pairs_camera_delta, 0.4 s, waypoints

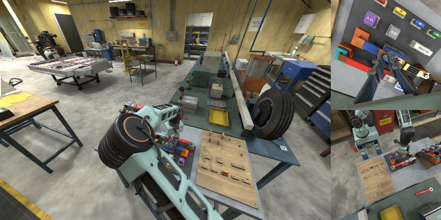R 48 220 723, 0 81 59, -92 22 -31, 12. Base. Camera 691, 0 -81 -59

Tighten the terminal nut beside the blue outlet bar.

position x=+0 y=+0 z=+0 rotation rx=+0.0 ry=+0.7 rz=+0.3 grip=+10 | base forward=+0 left=+0 turn_left=+0.0
